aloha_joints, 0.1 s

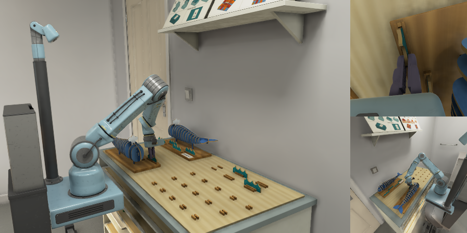R joints 13 49 58 120 -82 71 -29, 443 163 854, 0 -23 -97, -100 -6 2, 5. Torso joints 485. Base. Camera -175 -1197 1362, 48 85 -19, 87 -50 -2
[0.221, 0.861, 1.008, 2.090, -1.428, 1.247, -0.506, 0.06, 0.485, 0.000, 0.000, 0.000]

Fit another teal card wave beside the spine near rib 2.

[0.220, 0.874, 0.999, 2.098, -1.440, 1.229, -0.486, 0.00, 0.485, 0.000, 0.000, 0.000]
